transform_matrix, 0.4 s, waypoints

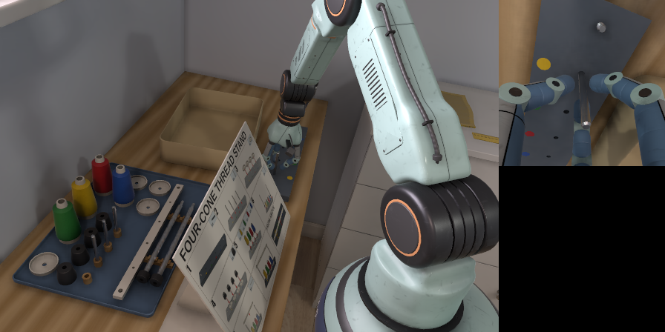R 260 -449 68, 6 -3 -100, 98 -20 7, 20, tips 0 -17 146, 15 9 146, -17 10 146. Base. Camera 185 462 751, 13 -78 -61, -96 -24 10
matrix: 0.198 0.978 0.063 0.260 0.980 -0.196 -0.035 -0.449 -0.022 0.068 -0.997 0.068; gripper: 0.020; thumb: 0.000 -0.017 0.146; index: 0.015 0.009 0.146; middle: -0.017 0.010 0.146
base: 0.000 0.000 0.000

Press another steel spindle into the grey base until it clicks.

matrix: 0.198 0.978 0.063 0.265 0.980 -0.196 -0.035 -0.451 -0.022 0.068 -0.997 0.129; thumb: 0.000 -0.018 0.147; index: 0.016 0.009 0.147; middle: -0.016 0.009 0.146
